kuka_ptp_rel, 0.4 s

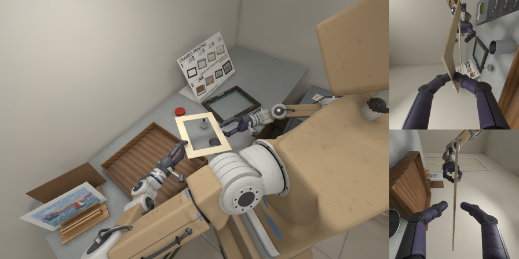R joints 39 7 -69 58 -22 46 30, 361 127 205, -2 98 17, 7 -17 98, 24, tips 0 -21 146, 0 20 146. L joints -27 74 -23 104 18 48 52, 330 306 237, 55 -83 0, 0 0 -100, 0, tips 0 5 145, 0 -7 146. Torso joints 555. Base. Camera -98 384 872, 60 -17 -78, -36 -93 -7

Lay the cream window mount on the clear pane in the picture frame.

R: PTP_REL {A1 0.19, A2 -1.09, A3 -0.11, A4 -0.81, A5 0.17, A6 -0.30, A7 -0.03}
R: GRIP(24.5)
L: GRIP(0.4)
